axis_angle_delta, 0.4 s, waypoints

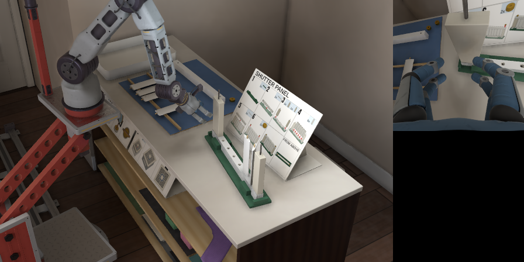R 599 -332 163, 69 4 -72, -12 -98 -17, 54, tips 19 -35 146, 18 35 147, -18 35 147, -18 -34 147. Base. Camera -586 -1760 1404, 51 63 -58, 78 -63 0

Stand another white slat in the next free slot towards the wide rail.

position: 4.2 15.5 -2.9; rotation: 0.00 0.99 0.13 30.6; gripper: 5.4; thumb: 0.0 0.0 0.0; index: 0.0 0.0 0.0; middle: 0.0 0.0 0.0; ring: 0.0 0.0 0.0
base: 0.0 0.0 0.0
